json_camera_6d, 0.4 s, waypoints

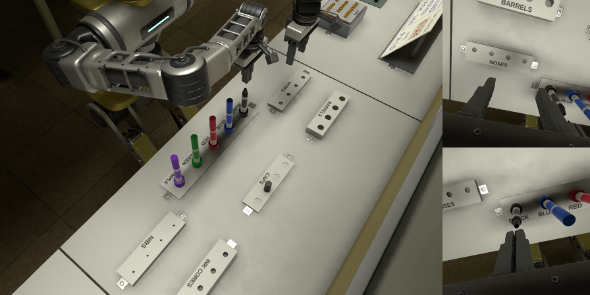R 75 -206 1000, 0 54 84, -61 67 -43, 3. L 221 -277 1006, 0 55 84, -60 67 -44, 60. Base. Camera 906, 0 -54 -84
{"right": {"position": [0.075, -0.206, 1.000], "rotation": [0.796, 0.511, -0.326, -0.606, 0.667, -0.433], "gripper": 0.003}, "left": {"position": [0.221, -0.277, 1.006], "rotation": [0.797, 0.507, -0.329, -0.604, 0.667, -0.436], "gripper": 0.060}, "base": [0.000, 0.000, 0.000]}

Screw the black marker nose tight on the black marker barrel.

{"right": {"position": [0.075, -0.201, 1.007], "rotation": [0.796, 0.510, -0.327, -0.606, 0.668, -0.432], "gripper": 0.000}, "left": {"position": [0.221, -0.276, 1.006], "rotation": [0.797, 0.507, -0.329, -0.604, 0.667, -0.437], "gripper": 0.060}, "base": [0.000, 0.000, 0.000]}
